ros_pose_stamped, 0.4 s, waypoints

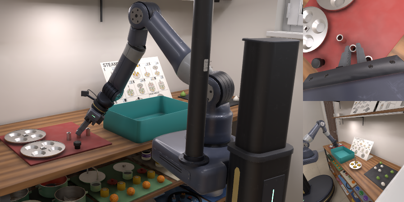R 527 302 37, 28 55 -79, 89 -46 0, 16. Base. Camera -819 742 543, 84 -48 -26, -49 -87 3
pose: {position: {x: 0.5273, y: 0.3024, z: 0.0371}, orientation: {x: -0.808, y: -0.491, z: -0.279, w: 0.170}}
gripper: {position: 0.0165}
base: {forward: 0.0000, left: 0.0000, turn_left: 0.000}

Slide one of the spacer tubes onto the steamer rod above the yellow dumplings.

pose: {position: {x: 0.5281, y: 0.3001, z: 0.0641}, orientation: {x: -0.808, y: -0.490, z: -0.280, w: 0.170}}
gripper: {position: 0.0001}
base: {forward: 0.0000, left: 0.0003, turn_left: 0.000}
